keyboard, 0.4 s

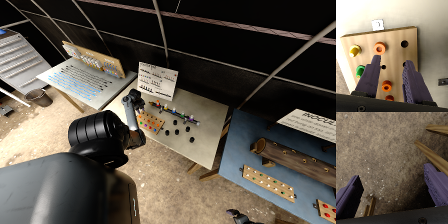R 342 794 -141, 0 100 0, -29 0 96, 94. L -237 799 572, 0 100 0, 72 -1 70, 35. Base. Head 73 55. Camera 1719, 0 82 58, 100 0 0

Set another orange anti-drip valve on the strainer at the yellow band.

L> a15 f28 s12 q3
